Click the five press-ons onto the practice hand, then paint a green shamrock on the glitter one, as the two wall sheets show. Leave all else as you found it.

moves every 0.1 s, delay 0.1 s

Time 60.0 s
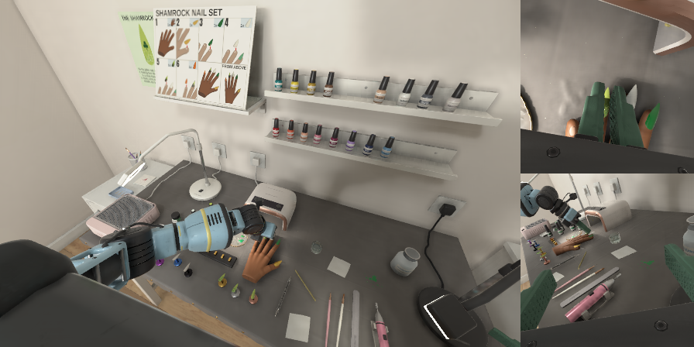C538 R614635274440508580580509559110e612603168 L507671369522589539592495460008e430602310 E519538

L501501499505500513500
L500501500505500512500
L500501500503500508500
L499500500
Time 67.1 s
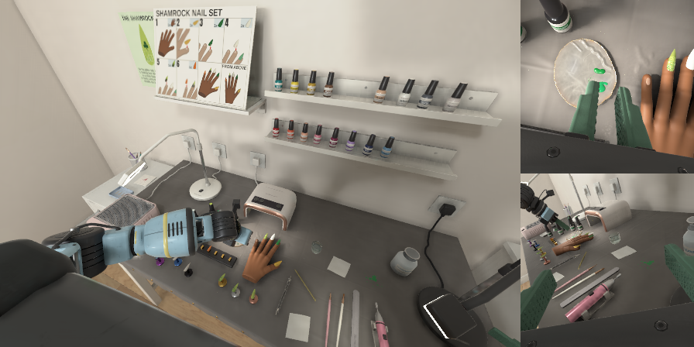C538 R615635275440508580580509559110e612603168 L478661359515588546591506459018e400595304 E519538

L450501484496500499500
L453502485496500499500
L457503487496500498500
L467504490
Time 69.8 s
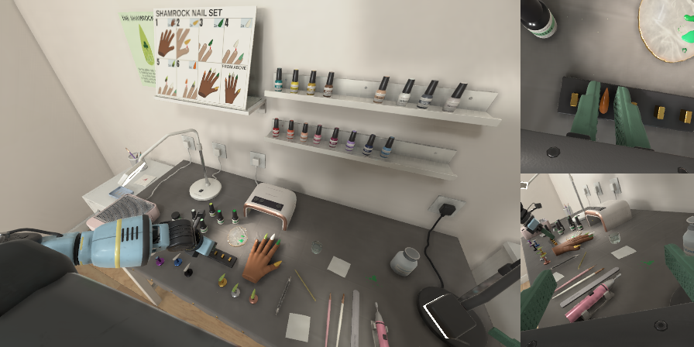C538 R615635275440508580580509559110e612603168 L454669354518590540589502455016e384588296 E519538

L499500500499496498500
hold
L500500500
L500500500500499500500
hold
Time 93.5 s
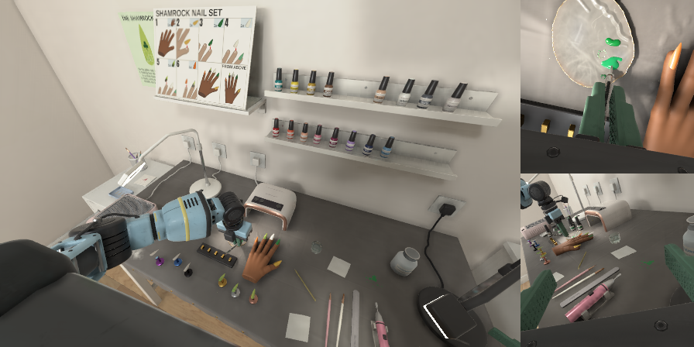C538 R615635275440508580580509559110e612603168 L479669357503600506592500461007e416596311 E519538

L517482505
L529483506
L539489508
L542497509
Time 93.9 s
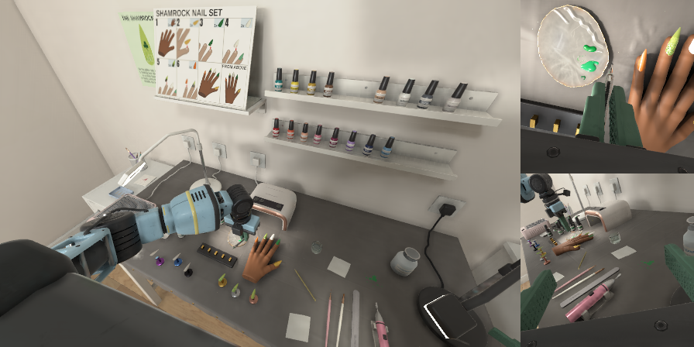C538 R615635275440508580580509559110e612603168 L488662359503600506592500461007e421594314 E519538

L535502507
L525503505
L516505504
L512506503
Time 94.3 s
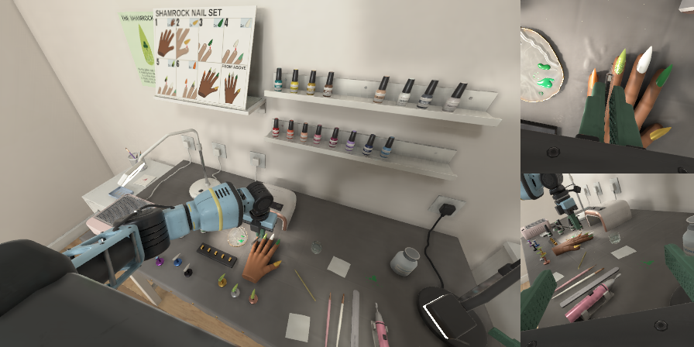C538 R614635275440508580580509559110e612603168 L502663362502600506592500461007e436595316 E519538

L506504501
hold
hold
hold
L499502498
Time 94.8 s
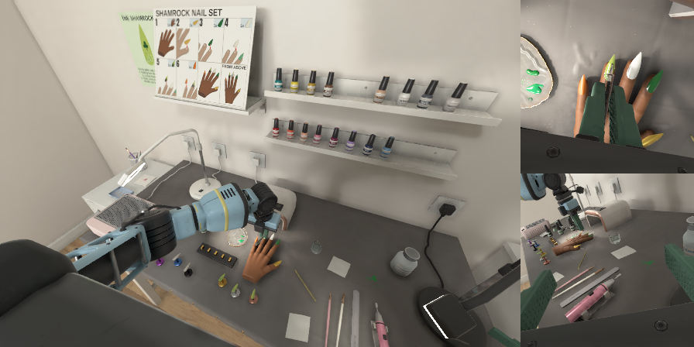C538 R615635275440508580580509559110e612603168 L504664362503600506592500461007e440595316 E519538

L499504497
hold
L500501499
hold
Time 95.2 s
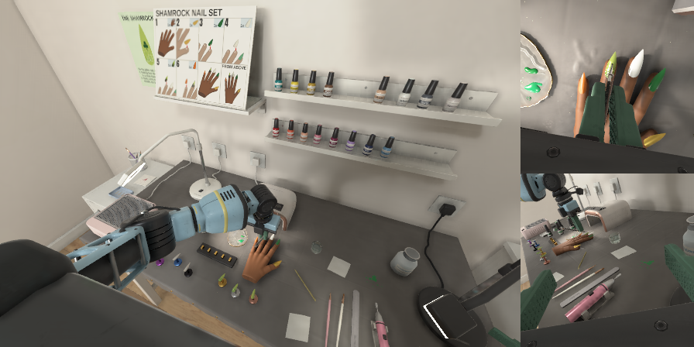C538 R615635275440508580580509559110e612603168 L504665361502600506592500461007e439595316 E519538

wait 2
L500501501
hold
L500501500
hold
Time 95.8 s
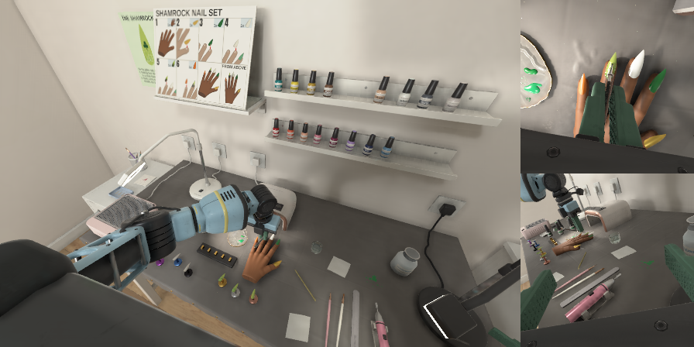C538 R615635275440508580580509559110e612603168 L504666361503600506592500461007e439595316 E519538

hold
hold
L500501500
hold
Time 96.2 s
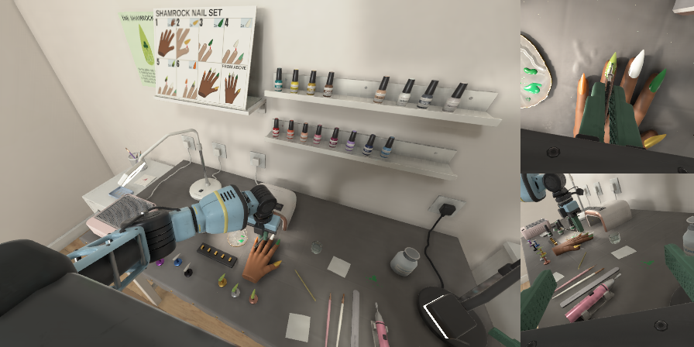C538 R615635275440508580580509559110e612603168 L504666361503600506592500461007e439596316 E519538

hold
hold
L500499500
hold
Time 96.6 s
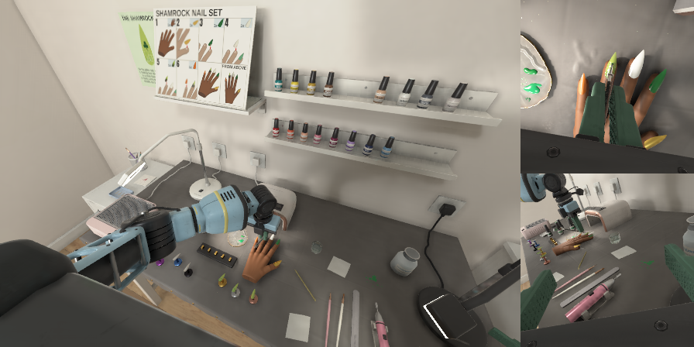C538 R615635275440508580580509559110e612603168 L504666361503600506592500461007e439596316 E519538

L499498500
hold
L499499499
L499500499
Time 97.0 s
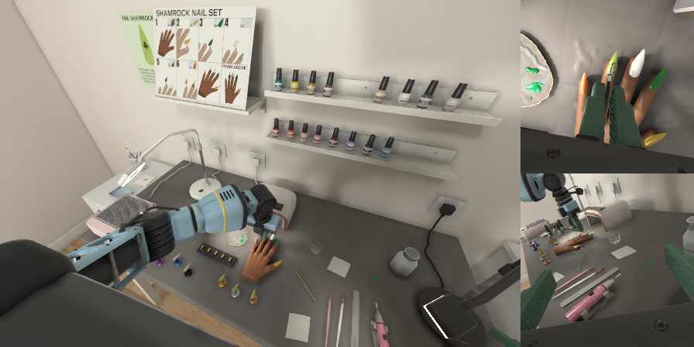C538 R615635275440508580580509559110e612603168 L503665361503600506592500461007e439595316 E519538

hold
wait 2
L500501500
L500502499
L500502499
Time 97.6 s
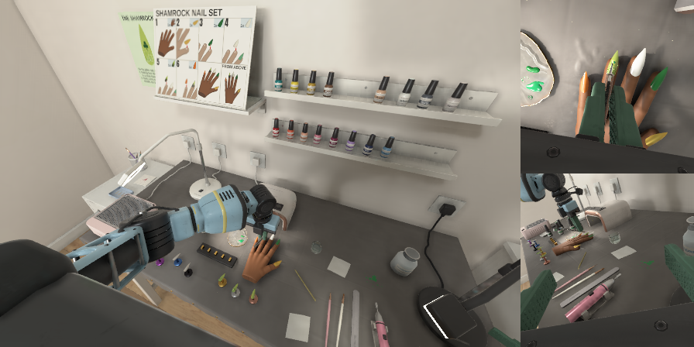C538 R615635275440508580580509559110e612603168 L503665361503600506592500461007e438595316 E519538

L500502500
hold
hold
hold
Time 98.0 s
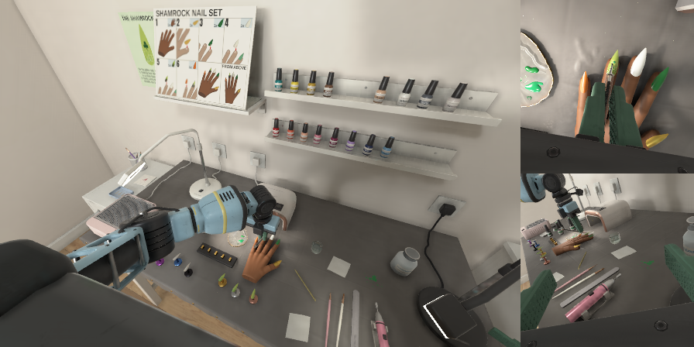C538 R615635275440508580580509559110e612603168 L503666361503600506592500461007e439596316 E519538

L500500500
L500499500
L500498500
L501498500
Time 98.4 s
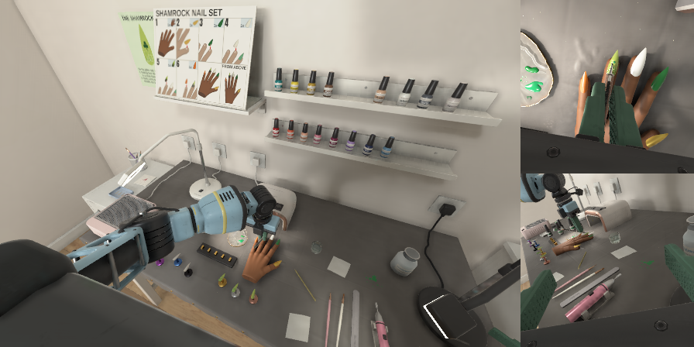C538 R615635275440508580580509559110e612603168 L503666361503600506592500461007e438596316 E519538

L502499499
L502500499
hold
hold
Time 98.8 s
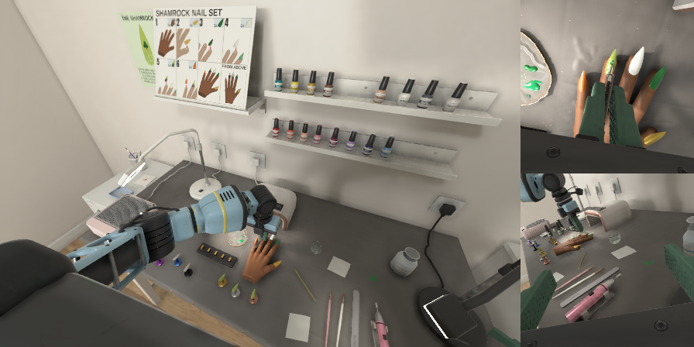C538 R615635275440508580580509559110e612603168 L504665361503600506592500461007e439596316 E519538

L500501500
hold
L500501500
L500501500
L500501500
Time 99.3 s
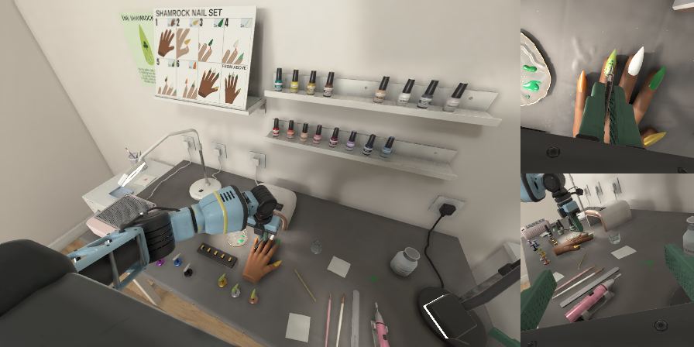C538 R615635275440508580580509559110e612603168 L504666361503600506592500461007e439596316 E519538

hold
hold
L500500500
L500499500
L500497499
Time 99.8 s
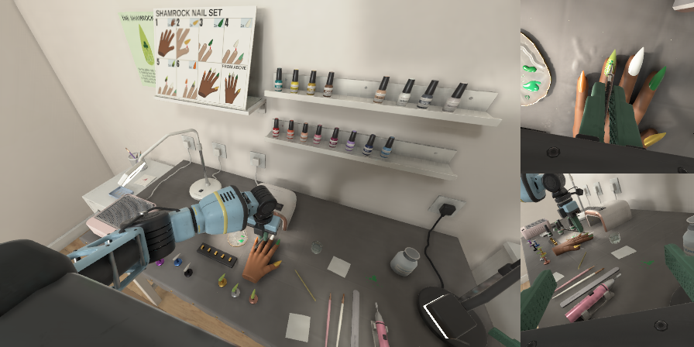C538 R615635275440508580580509559110e612603168 L504666361503600506592500461007e439596316 E519538

L499496499
L498496498
L498497497
hold
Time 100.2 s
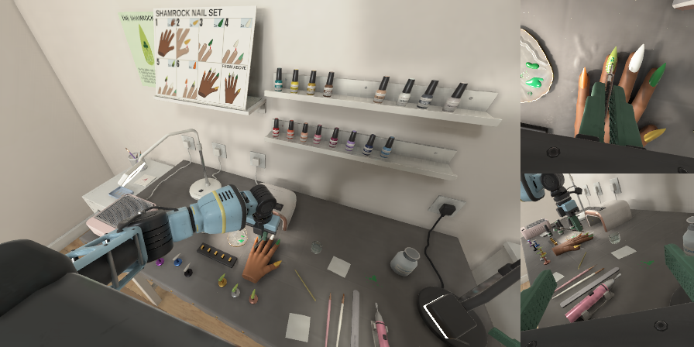C538 R615635275440508580580509559110e612603168 L503664360503600506592500461007e438595316 E519538

hold
hold
L503492494501500499500
L506485487503501499500
L511487477506501497500
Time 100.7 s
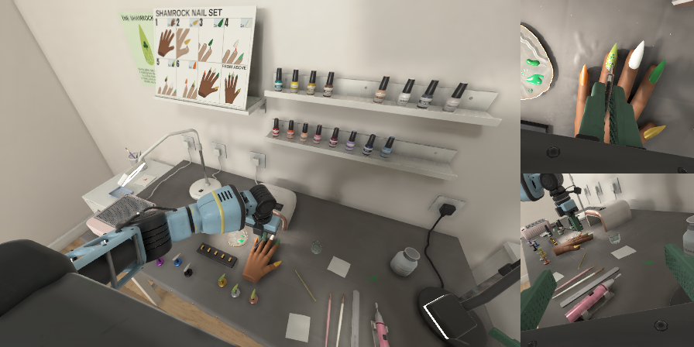C538 R615635274440508580580509559110e612603168 L504663358503600507592500461007e436595316 E519538

L516495468509501496500
L518502465512502494500
L520504466515503493500
L519506466516503492500
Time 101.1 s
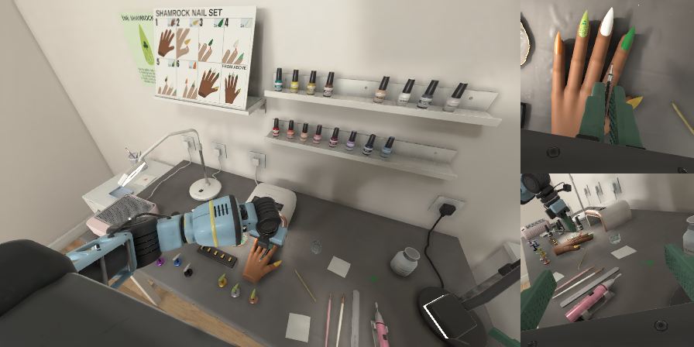C538 R615635275440508580580509559110e612603168 L510659347509598520591500459007e431599313 E519538

L519507466516503492500
L518508467516503492500
L518509469516502492500
L516515473513502494500
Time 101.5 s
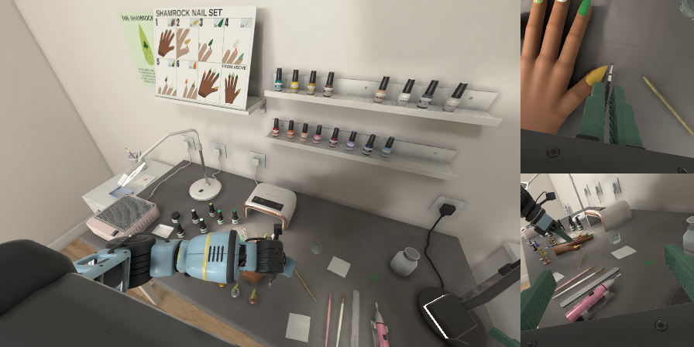C538 R615635275440508580580509559110e612603168 L518662332521588542589500455007e429607306 E519538

L512521478509502496500
L507520487505501497500
L503515494503500498500
L501510498
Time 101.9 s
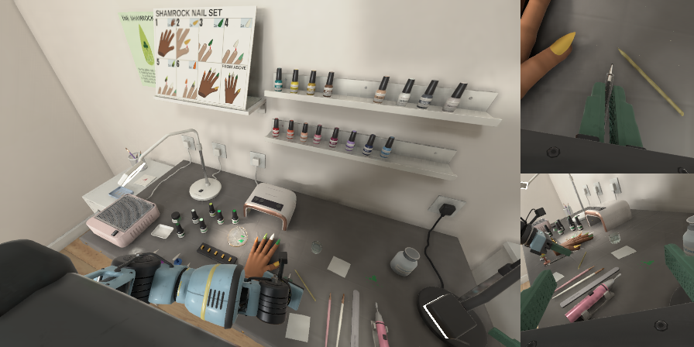C538 R615635275440508580580509559110e612603168 L523670323529580553588500453007e431614299 E519538

L500508500
hold
hold
L500500500
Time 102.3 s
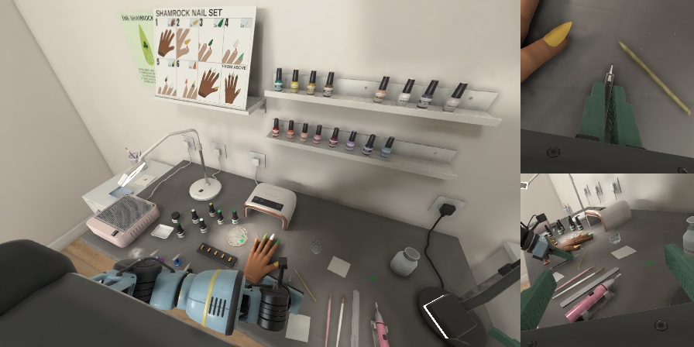C538 R615635275440508580580509559110e612603168 L523673322529579555588500453007e432615298 E519538

hold
L500500500500500500515
L500500500500500500510
hold
hold
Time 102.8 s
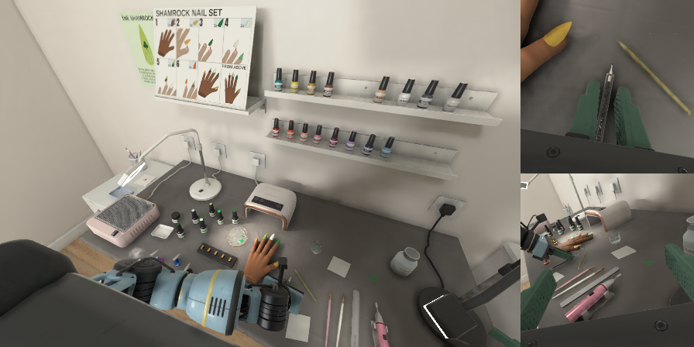C538 R615635275440508580580509559110e612603168 L523673322529579555588500453017e432615298 E519538

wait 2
L500499500500500500505
L500491500500499500500
L502482501499497500500
L505474504498492500500
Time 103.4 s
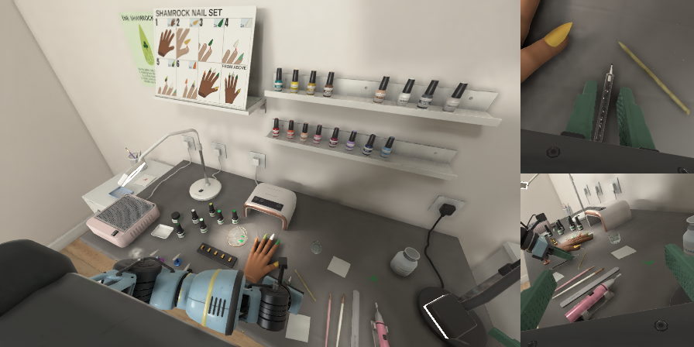C538 R615635275440508580580509559110e612603168 L523671322529579555589500454022e432615298 E519538

L508471506498486500500
L508479504498483500500
L505491503498482501500
L503498503497482500500
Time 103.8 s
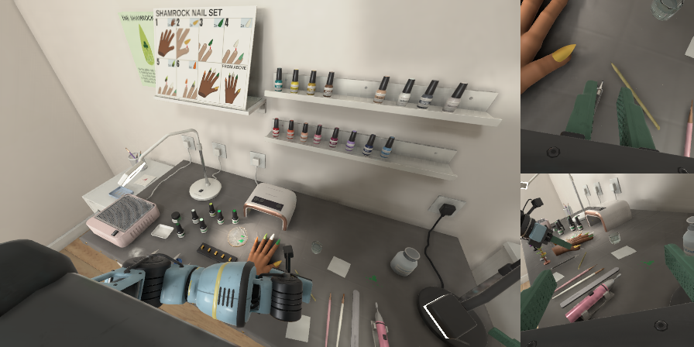C538 R615635275440508580580509559110e612603168 L526661324519580557595498470022e438614299 E519538

L503499503497482500500
L503500503497482500500
L504500503498482500500
L504501503498482500500
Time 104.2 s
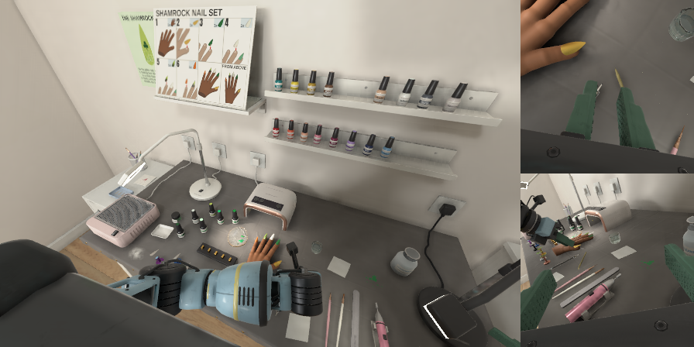C538 R615635275440508580580509559110e612603168 L527660325503583556600498497022e448616296 E519538

L504502502498482500500
L504503502497482500500
L504504502497483500500
L506507503498484500500
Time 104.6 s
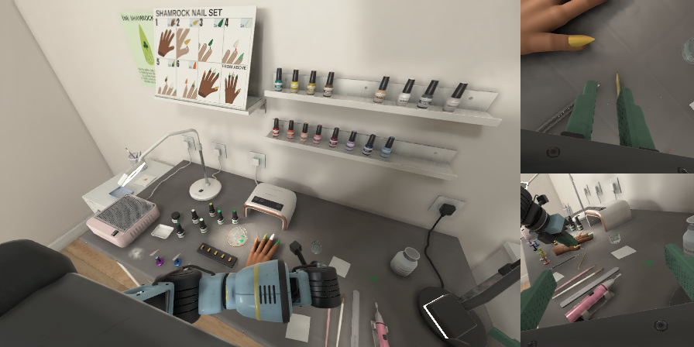C538 R615635275440508580580509559110e612603168 L529661326489585552597498524022e458617293 E519538

L508509504498485500500
L507509503498489500500
L504507501499493500500
hold
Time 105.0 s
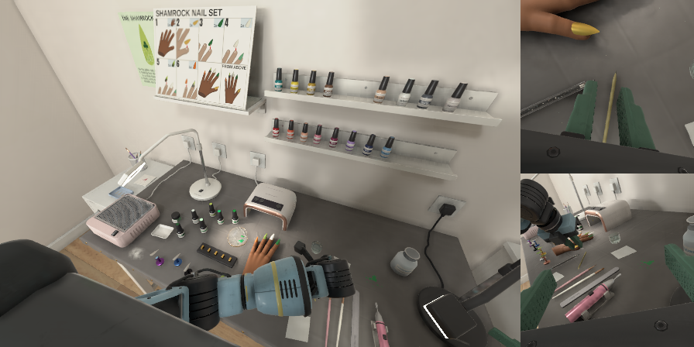C538 R614635275440508580580509559110e612603168 L532665328478587545590500544022e468615290 E519538

hold
hold
L502505503504500502492
L503510505507500504500
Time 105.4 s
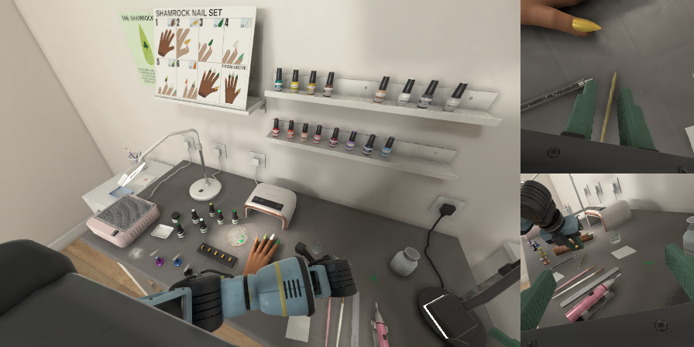C538 R615635275440508580580509559110e612603168 L532666328477587544588500547022e469615290 E519538

L503512504508501504500
L503510504508501503500
L501509503505500502500
L500508503
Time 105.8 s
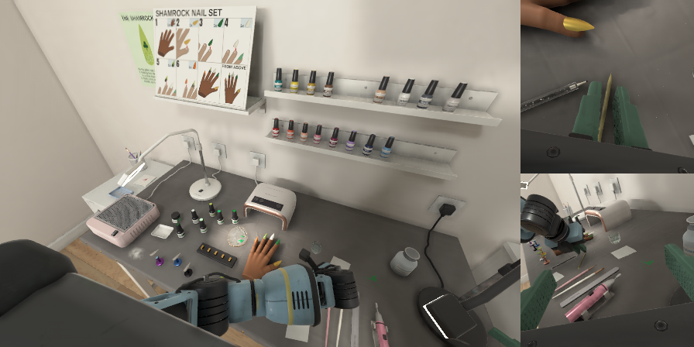C538 R615635275440508580580509559110e612603168 L533670330472580554589500546014e473614288 E519538

L500507501
L500505500
hold
L500501500
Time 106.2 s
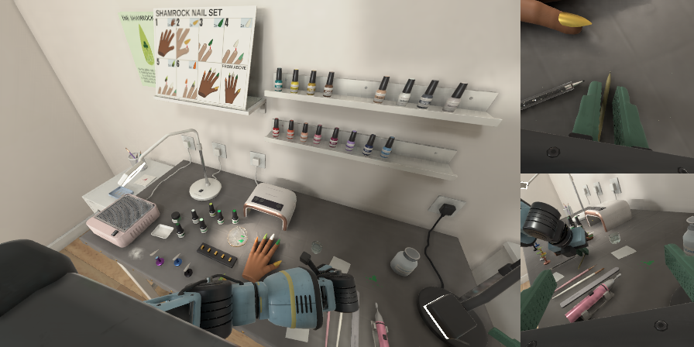C538 R615635275440508580580509559110e612603168 L533673330472579555589500546014e474614287 E519538

hold
hold
L500500500500500500486
hold
hold
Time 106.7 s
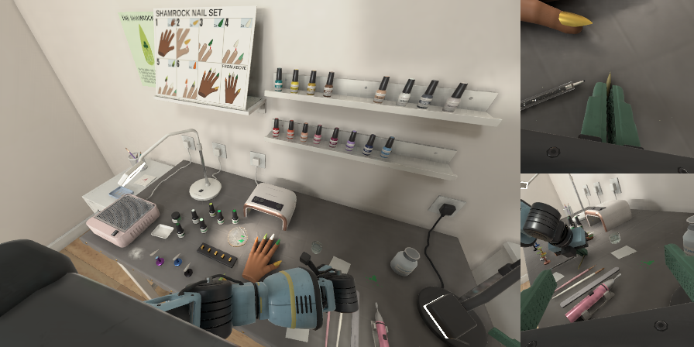C538 R615635275440508580580509559110e612603168 L533673330472579555589500546004e475614287 E519538

hold
hold
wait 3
L499490500
L497479501499501500500
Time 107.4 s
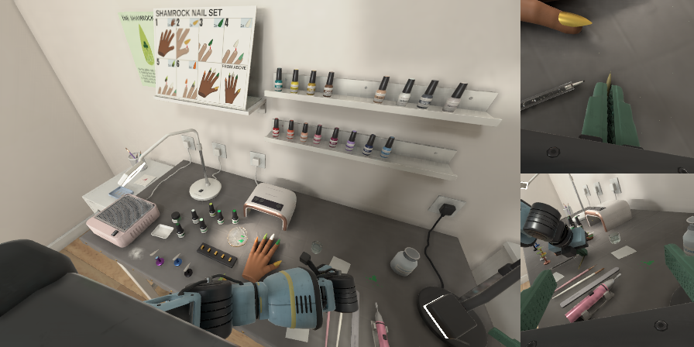C538 R615635275440508580580509559110e612603168 L533673330472579555589500547003e474614287 E519538

L489471506496505500500
L479471511493510500500
L473477515491513500500
L471485516490514500500
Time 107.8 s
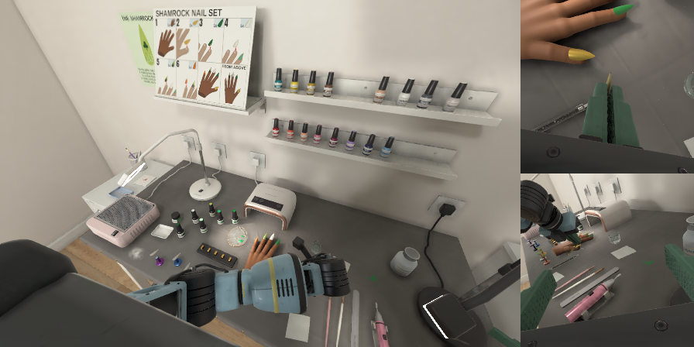C538 R615635275440508580580509559110e612603168 L527661333478583552593502537003e465614293 E519538

L471492516490514500500
L471496515490514500500
L471499514489514500500
L471500514489515500500
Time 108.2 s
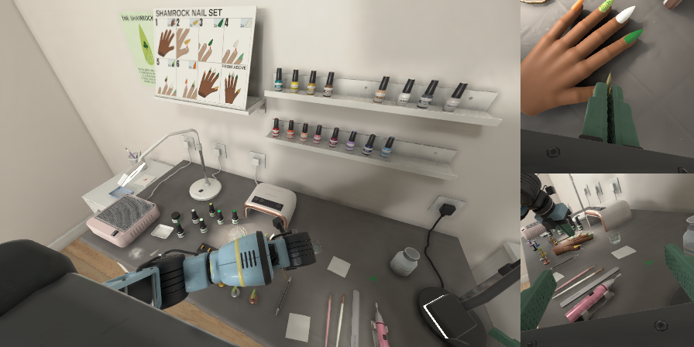C538 R615635275440508580580509559110e612603168 L515658340488590542599506516003e448613300 E519538

L470500515489515500500
L470500515489514499500
L471500514490514499500
L470500514490514500500e473491505
